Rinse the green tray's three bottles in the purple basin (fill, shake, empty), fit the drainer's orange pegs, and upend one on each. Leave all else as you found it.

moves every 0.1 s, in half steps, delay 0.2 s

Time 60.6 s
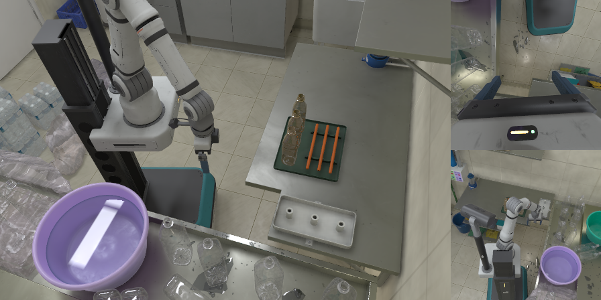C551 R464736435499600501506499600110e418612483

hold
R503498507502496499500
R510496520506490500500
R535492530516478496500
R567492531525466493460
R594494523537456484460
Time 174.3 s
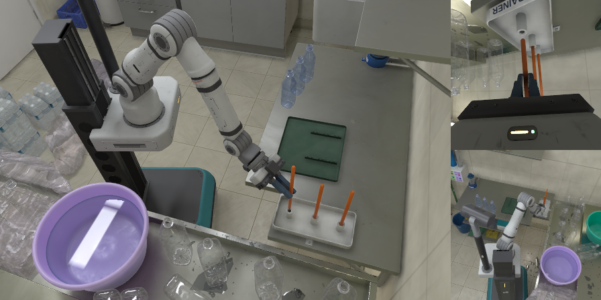C551 R530746401568550447561500579009e452636461

R501510497
R501512497
R500514500
R500514500
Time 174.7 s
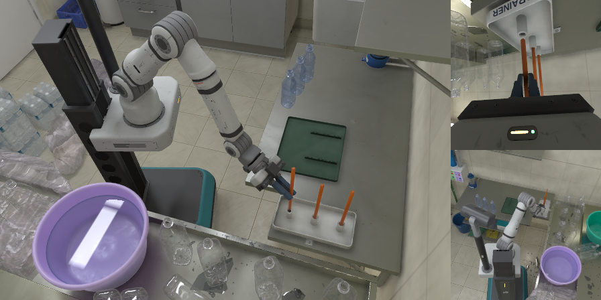C551 R530748401568550447561500579009e453637460

R500514500501500502500
R500514500
R500514500503500501500
R498514501
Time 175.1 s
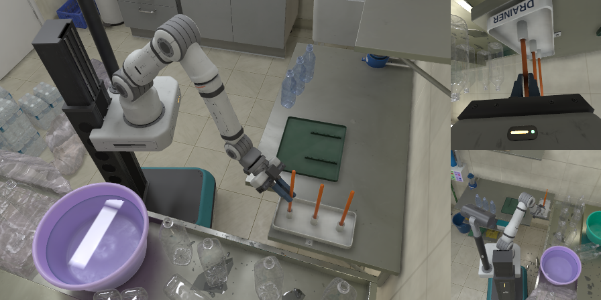C551 R530751401568551447561500579009e455639459

R498516501
R499512503501500504500
hold
hold
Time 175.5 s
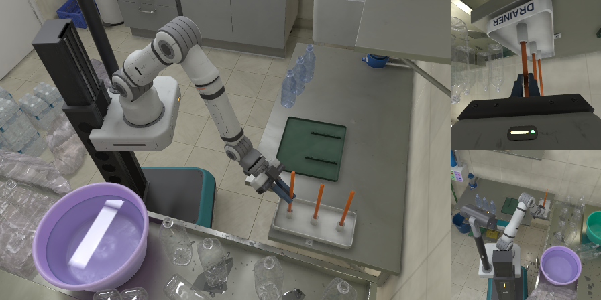C551 R530752401568550447561500579009e455640458

R498520501
R498530501504500505500
R498536501
R498538501504500505500
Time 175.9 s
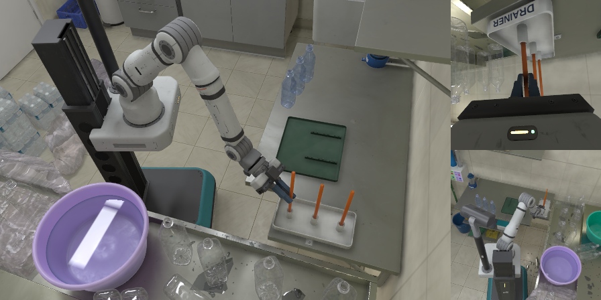C551 R530753401568551447561500579009e456641458

R498538501
R498536501
R497536503
R497536503
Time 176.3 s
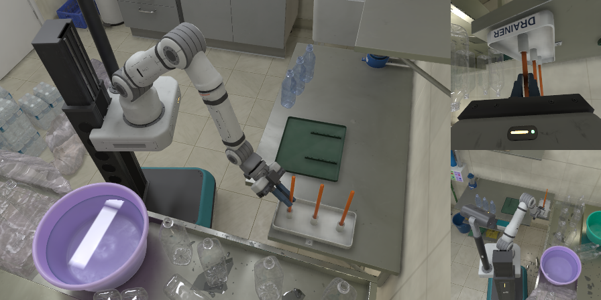C551 R530758401568551447561500579009e458644456

R497536503504500505500
R498542501507500508500
R498546501
R499548503
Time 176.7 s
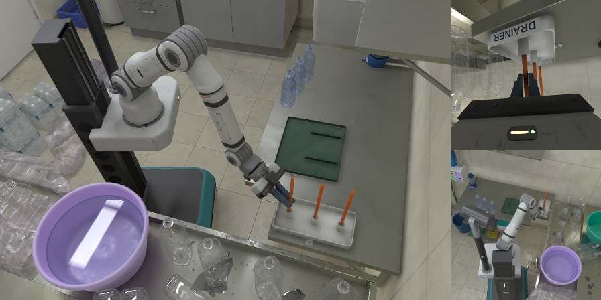C551 R530759401568550447561500579009e459645456

R499538503505500509500
R499526503504500505500
R498514501503500503500
R500504500501500502500
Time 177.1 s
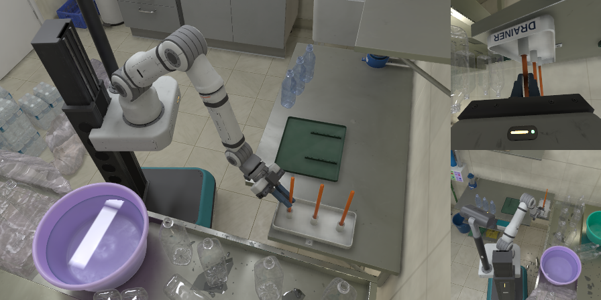C551 R530759401569550447561500579009e459645456

R500498500
R500496500500500500500
hold
hold
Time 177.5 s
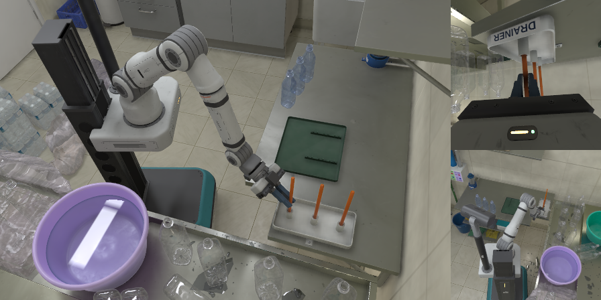C551 R530759401568550447561500579009e459645456

R500498500500500500500
R500500500500500500519
hold
hold
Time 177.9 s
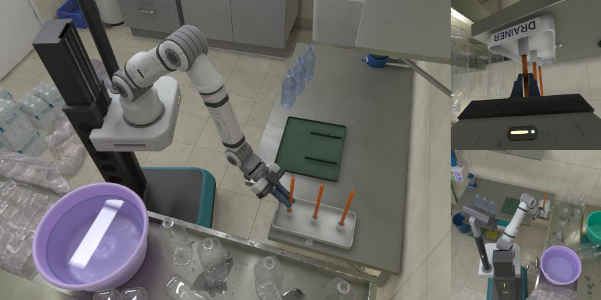C551 R530759401568550447561500579009e459645456

hold
hold
hold
R497500503
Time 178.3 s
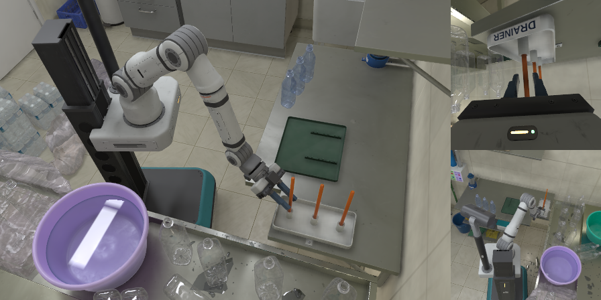C551 R530759401568550447561500579028e459645456

R488492509
R478482517
R464464530
R456446542
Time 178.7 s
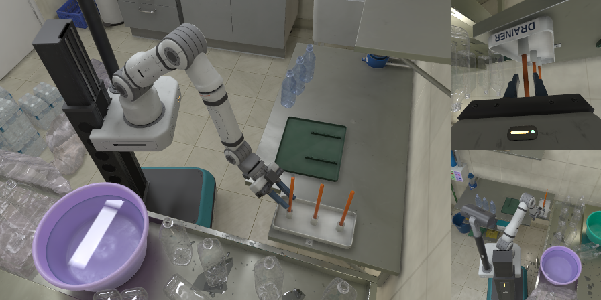C551 R528758402568550447561500579028e458644456

R464424558
R482410571501498502500
R506410592498486505500
R525420608495474510500
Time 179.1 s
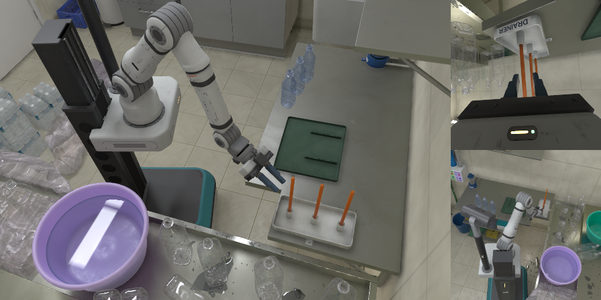C551 R521742414568550447561500579028e447628469

R539434622494460517500
R546446628488448524538
R547456632481440530500
R545464633477438534500
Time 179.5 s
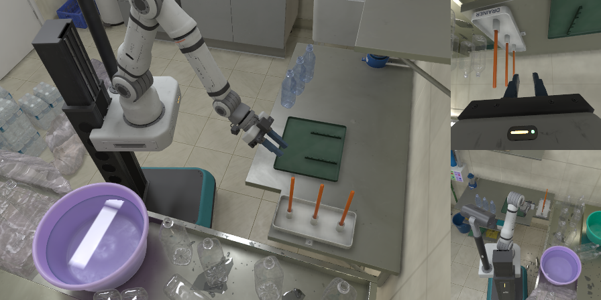C551 R526729436574555461542508590028e438620481

R538472620474442533500
R532480608471446532500
R529486602467448532500
R530488610461444534500
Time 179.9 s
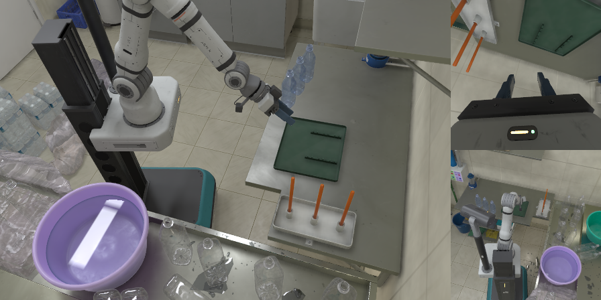C551 R535721462571568481497530595053e431615492

R529490617454442536500
R525494619447444535500
R523494613442446532500
R523496609439448531500
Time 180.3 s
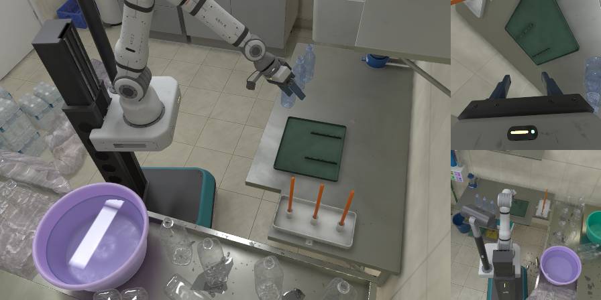C551 R541718488557580484446552567066e433615501

R522496605438450527500
R520500606434452524500
R520500606431456521500
R519502608427460516500
